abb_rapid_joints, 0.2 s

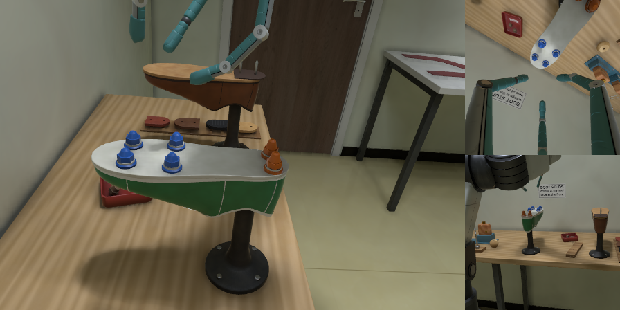R joints 123 45 -105 98 -94 70 148, 663 -146 365, 57 5 -82, 2 100 8, 72, tips 0 -42 199, 37 21 199, -37 21 199. Torso joints 330. Camera 663 265 477, -17 -84 -51, -98 15 9
MoveAbsJ [123.2,45.0,-105.1,98.3,-94.4,70.0,147.7], vmax, fine, tool0;
g_MoveTo 71.7;
Set_thumb [0.0,-42.3,199.2];
Set_index [36.6,21.1,199.2];
Set_middle [-36.6,20.9,199.1];
Set_torso [330.3];

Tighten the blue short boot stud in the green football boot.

Stop;
